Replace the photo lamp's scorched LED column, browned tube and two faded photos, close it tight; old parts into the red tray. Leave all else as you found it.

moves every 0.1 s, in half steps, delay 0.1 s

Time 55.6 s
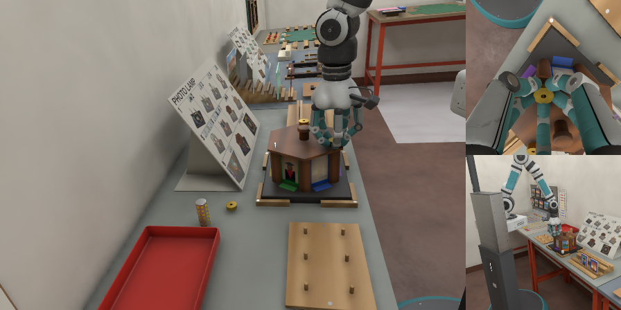C529 R548589421500600500407500536021t500482646i517495646m511516646r489515646l483494646e590439391

R499496502500394500500
R499498502500394500500
R500498500500394503500
R500496500499394502500i483503490m490484490l516510489
R500498500500394500500t500508496i489502495m494490495r506491495l510506494
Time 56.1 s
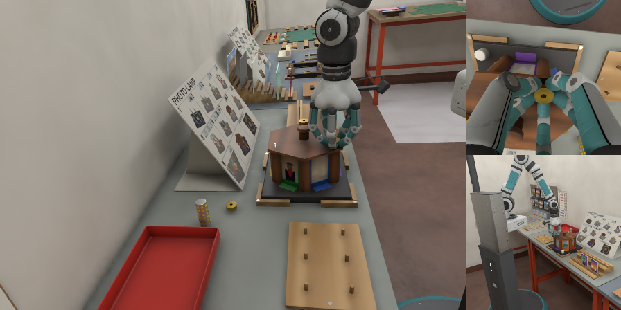C529 R548589421500600500419500441021t500482646i517495646m512516646r490515646l483495646e590439391

R498498499500394500500t500501499i498500499m499498499r501498499l502501499
R500496500500396500500t500499500i501500500m500501500r499500500l500499500
R500498500500396500500r499501500l499500500
R501498498499414502500t500500499i500500499m500500499
R501498498500490500500t500499499i500499499m501500499r500501499l499501499
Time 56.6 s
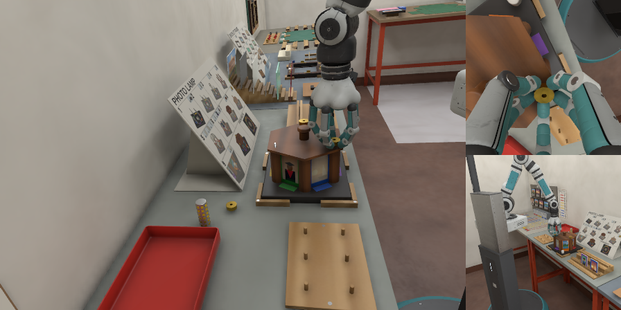C529 R548589421501600500504500400024t500481647i519495647m513518647r488516647l482493647e590439391

R502500501500566500500t500496499i503498499m503503499r498503499l496500499
R502500501500600500500t500495500r498503500l496499499
R503498500500606500500i503499500
R501498498500606500500m500501501l498499501
R501500498501606498500m499500501
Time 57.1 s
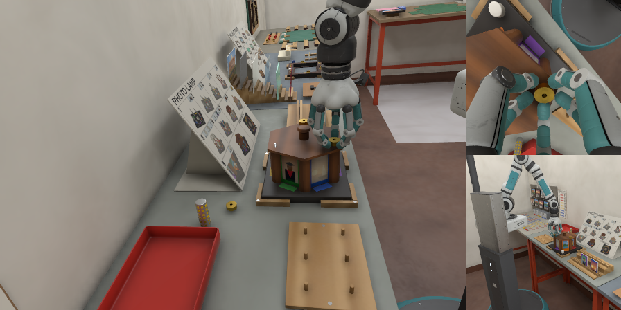C529 R548589421500600499458500409032t500476646i522493646m515520646r487519646l478493646e590439391

R500500500501606498500l499500501
R500498500500606500500r499501500
R502498501500606500500
R503500500500604500500
R503500500500604500500
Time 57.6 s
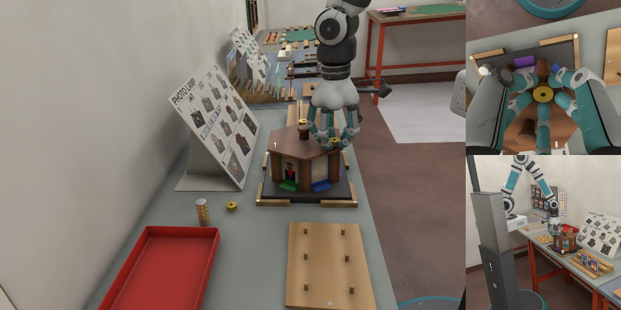C529 R548589421500600500401500486033t500475646i523493646m514520647r486520646l477493647e590439391

R503498500500606500500
R500498500500606500500
R500500500500606500500
R500500500500604500500
R502498501500604500500
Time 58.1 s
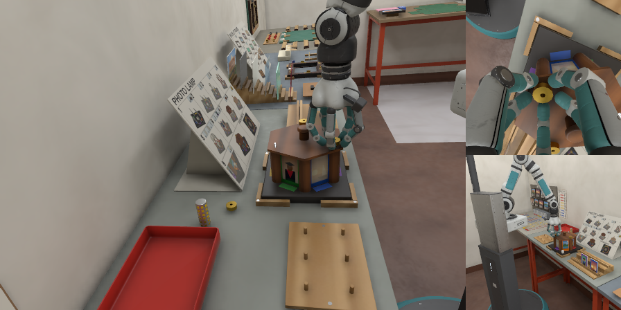C529 R548589421500600500434500575033t500475646i523493646m514520647r486520646l477493647e590439391

R503498500500606500500
R503498500501606498500
R500498500501606498500
R500500500500606500500
R503500500500604500500
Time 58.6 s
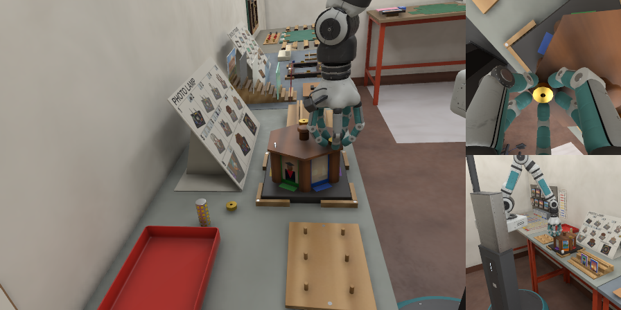C529 R548589421501600500527500596033t500475646i523493646m514520647r486520646l477493647e590439390

R503500500500604500500
R500498500502606501500
R500498500500606500500
R501498498500606500500i500500501m499498500l502500500
R502500501500606500500t500504501i497501501m497496500r502497501l505501500
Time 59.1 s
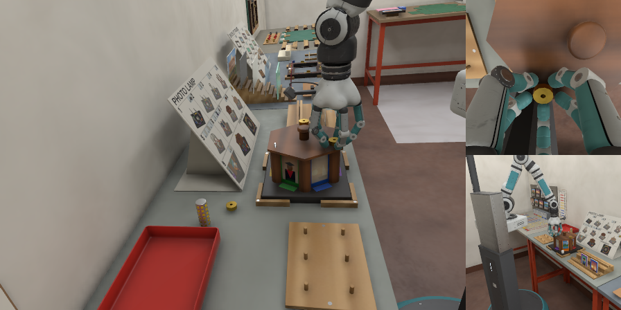C529 R548589421500600500595500530033t500475646i523493646m514520647r486520646l477493647e590439391

R502500501500602500500t500507501i493502501m497496500r504494501
R500498500500570500500t500510500i495501500m497495500r506491500l505502500
R501498498t500506500i494502500m497495500r503495500l505502500
R501498498501504498500t500502499i497501498m498498499r502497498l503501499
Rt500506496i489504495m493493495r506491494l509502495
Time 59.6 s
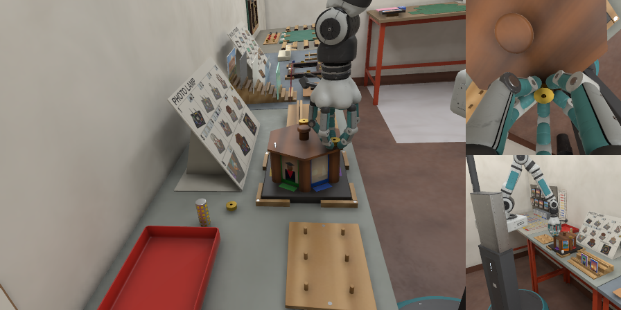C529 R548589421500600499592500460022t500482648i519494648m512516648r489516648l481494648e590439391

R502500501500500500500t500512493i483506490m490487490r510485490l515504490
Rt500511494i484506491m490488491r509487491l514504492
R502498501500498500500t500509495i486505492m492490493r509488492l513503493
R500498500500464500500
R500498500499422502500
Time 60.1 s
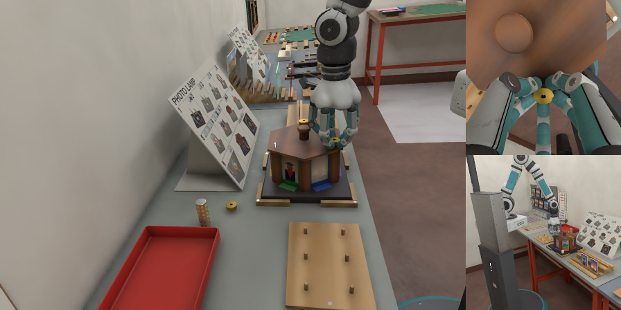C529 R548589421501600500592499461020t500483647i517494647m511515646r489515647l482495646e590439391

R503498500499400502500t500509495m492489493r510489492
R503498500500396500500t500511494i485506491m491487491r512487491l515504492
R500498500500394500500t500513493i483506489m490486490r513486489l517505490
R502498501499394502500i482507489m490485490r514485489l518505490
R502496501499394502500
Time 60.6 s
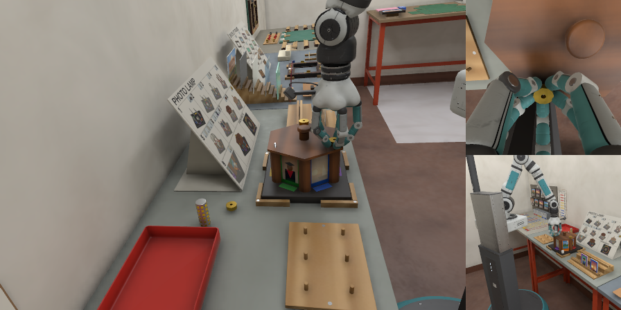C529 R548589421501600500589500545020t500483646i517494647m510515646r488515647l482494646e590439391

R502496501500394500500
R502498501500394500500
R502498501499394502500
R502496501499396502500
R502496501502396501500
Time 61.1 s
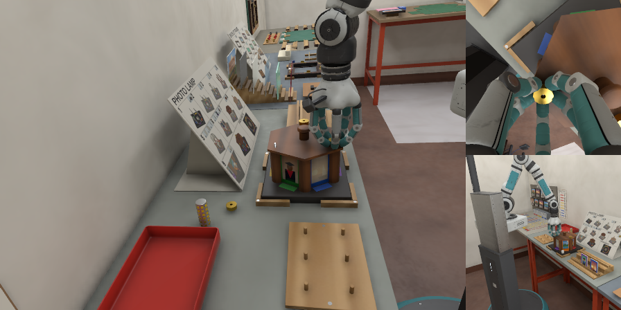C529 R548589421500600499510501599020t500483646i517494647m510515646r488515647l483494646e590439391

R502498501502394501500
R500496503500394500500
R500496503500394500500r515486489
R499498502500394500500
R499498502500394500500
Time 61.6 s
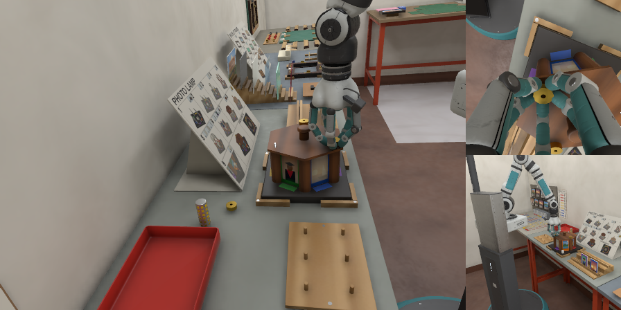C529 R548589421500600500423500563020t500483646i517494647m510515646r488515647l483494646e590439390

R499496502500394500500
R499496502499394502500
R499498502499394502500
R499498502500396500500
R499496502500396500500
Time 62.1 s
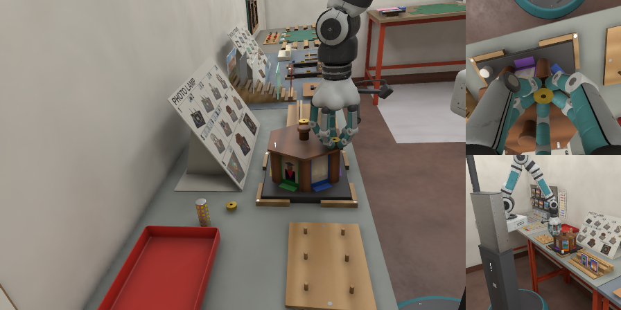C529 R548589421500600500405500469020t500483646i517494647m511515646r489515647l483494646e590439391

R500496500500394500500t500512494i484507490m490487491r513488490l516504491
R500498500500394500500t500505497i492503496m495494496r506494496l507502496
R500498500500394500500t500499500i499500500m500499500r500499500l500499500
R500498500499394502500i501500500m500501500r499500500l499500500
R500498500499394502500r500501500
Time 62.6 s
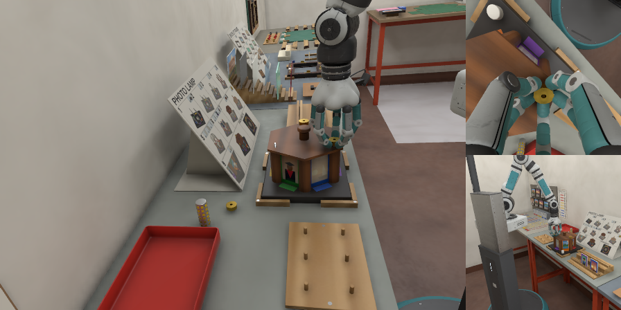C529 R548589421501600500473500404022t500482647i518494647m511515647r488515647l482494646e590439391

R500498500500442500500t500500499i500500499m500501499r500501499l499500499
R501498498500526500500t500498499i501499499m501501499r500502499l498500499
R501498498500586500500t500495499i505498499m504503499r498505499l495498500
R503500500500604500500t500494500m504504500r498504500l496499501
R502500501500606500500t500496501m502503501
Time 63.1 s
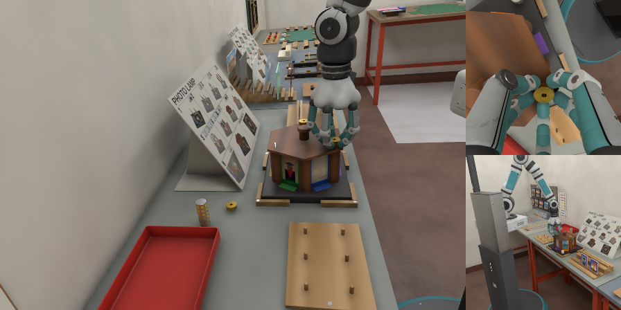C529 R548589421500600499488499401027t500479646i521492647m513518646r487518646l480493646e590439390

R502500501501606498500i501500500m500501500
R500498500501604498500
R501498498500604500500t500501500m499499500
R503498500500606500500
R503500500500606500500
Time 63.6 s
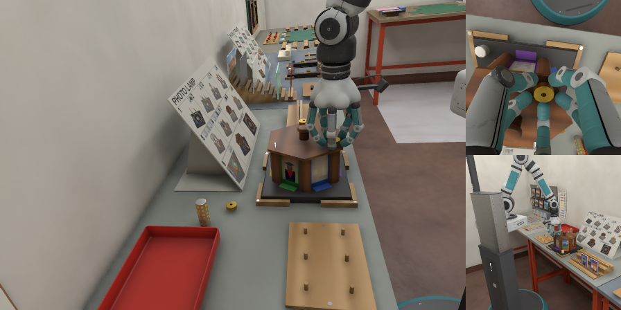C529 R548589421500600500411500455034t500475647i524492646m515520646r486520647l477493647e590439390

R500500500500606500500
R500498500500606500500
R500498500500606500500
R503498500500604500500
R503500500500604500500
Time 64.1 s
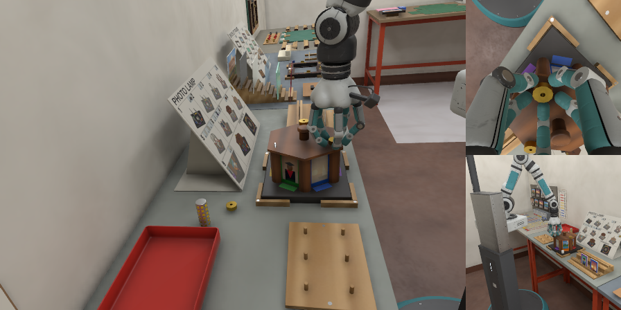C529 R548589421500600500414500551033t500476647i524492646m514520647r486520647l477493647e590439390

R502500501500606500500
R500498500500606500500
R500498500500606500500
R501498498500606500500
R503500500500604500500
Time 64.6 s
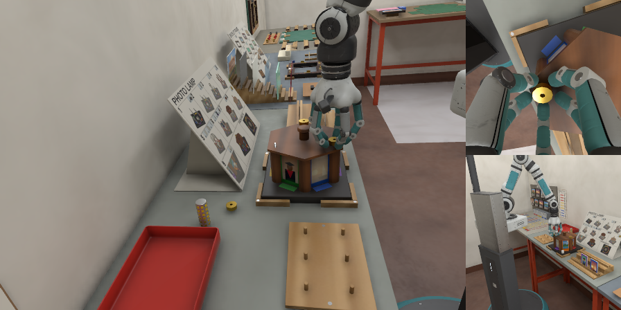C529 R548589421500600500496500600033t500476647i524492646m514520647r486520647l477493647e590439390

R502500501500604500500
R502498501501606498500
R500498500501606498500
R501498498500606500500
R503500500500606500500
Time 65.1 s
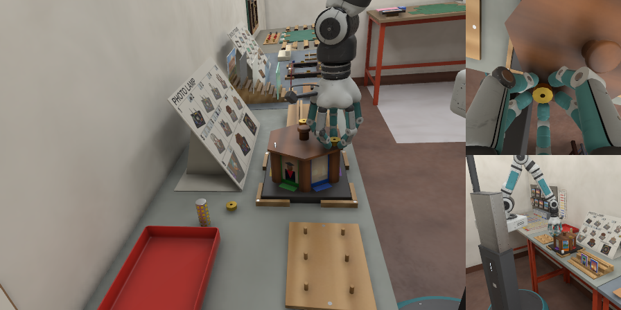C529 R548589421501600500581500558033t500476647i524492646m514520647r486520647l477493647e590439390

R502500501500604500500t500503500i498501500m498497500r502498500l503501500
R500498500500604500500t500505500i495502500m496495500r504495500l505502500
R501498498500592500500t500505500i492503500m497496500r505492500
R501498498500554500500t500505500m497495500r503495500l505502500
Rm499500499r500499500l506502500
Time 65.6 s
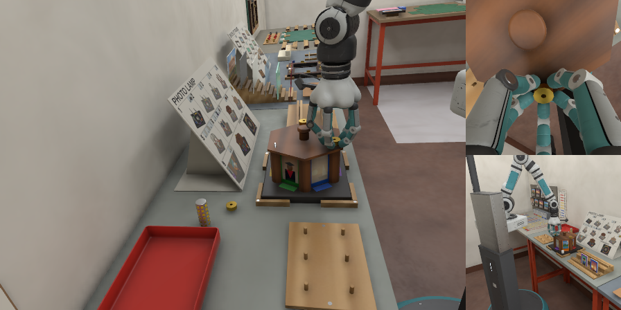C529 R548589421500600499594500467025t500480647i520493647m512517647r488517647l481494647e590439390

Rt500504498i496501498m496495497r503495497l505501498
Rt500508495i490504494m492489493r507488493l511503493
R502500501500486500500t500513493i483505490m488483489r511482489l517505489
R502500501502446501500t500513493i483506489m488483489r511482488l517505489
R502498501502412501500r511484489
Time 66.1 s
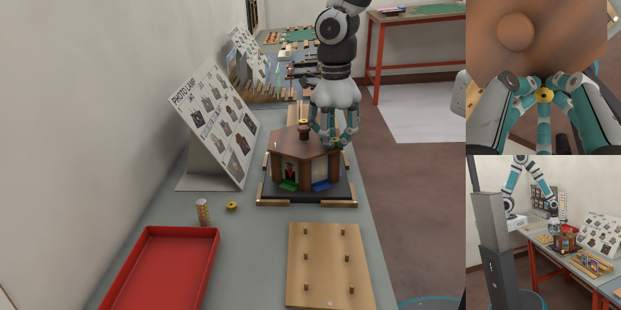C529 R548589421500600499593500464021t500482647i517494646m511516647r490515647l483494646e590439391

R500498500500396500500i483505490m491484490l516507490
R500498500500394500500l516508490
R500498500500394500500i483504490m492483490
R500498500500394500500
R500498503499396502500
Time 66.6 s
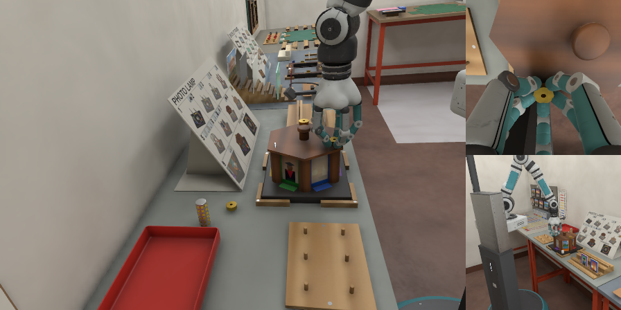C529 R548589421500600500585500552020t500482646i517495646m510516647r490514647l484494646e590439390

R499498502499396502500
R500498500500394500500l516509490
R500498500500394500500
R500498500500394500500
R499498502499394502500
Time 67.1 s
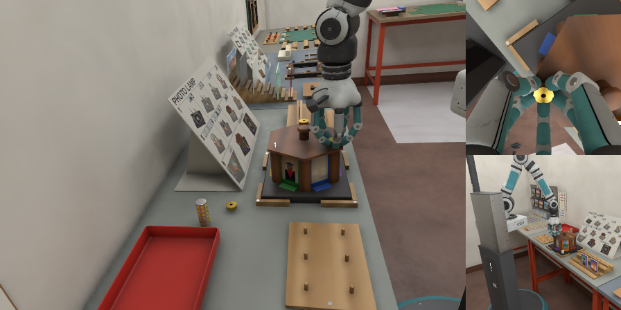C529 R548589421500600500503500600020t500482646i517494646m510515647r490515647l483494646e590439390

R500498500499394502500
R500498500500396500500
R500498500500396500500
R500498500500394500500
R500498500500394500500m492483490
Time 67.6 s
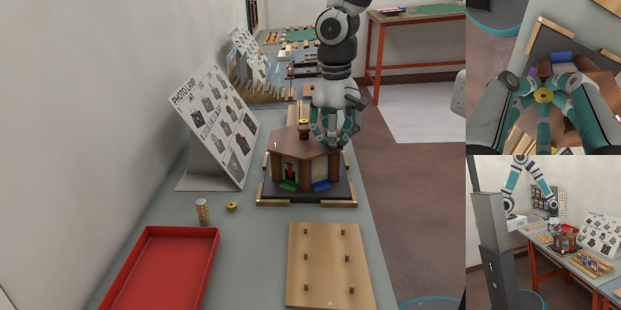C529 R548589421500600500418500557020t500482647i517494646m510515647r490515647l483494646e590439390

R500498500500394500500
R500498500500394500500
R500498500500394500500
R500498500500394500500
R500498500499396502500
